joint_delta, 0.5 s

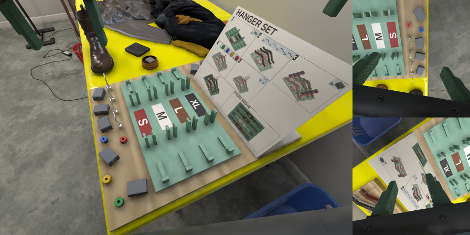R joints 160 51 -92 94 -63 115 -131, 462 -305 388, 0 0 -100, 0 100 0, 50. L joints 153 30 -96 86 116 -101 57, 523 158 331, 0 0 -100, 0 100 0, 110. Torso joints 331. Base. Head -6 52. Camera 212 -9 473, 61 -6 -79, -11 -99 0

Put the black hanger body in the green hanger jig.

R501501500502500500501500 L501500500501500499501500 B540441603
